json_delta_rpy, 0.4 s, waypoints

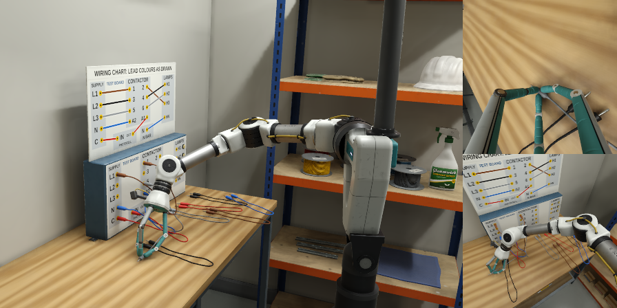R 665 -39 868, 14 56 -82, -20 -80 -57, 7, tips 0 -10 199, 9 4 199, -11 3 199. Base. Camera 269 1229 1525, 10 -97 -24, -99 -11 5

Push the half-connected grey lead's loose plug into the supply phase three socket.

{"arm": {"position": {"x": 14.1, "y": 0.5, "z": -2.8}, "rotation": {"roll": 0.1, "pitch": 0.1, "yaw": -17.3}, "thumb": {"thumb_x": 0.0, "thumb_y": -0.2, "thumb_z": 0.7}, "index": {"index_x": -0.1, "index_y": 1.3, "index_z": 0.3}, "middle": {"middle_x": 3.4, "middle_y": 4.1, "middle_z": 0.9}}, "base": {"forward": -0.3, "left": 0.0, "turn_left": 0.0}}
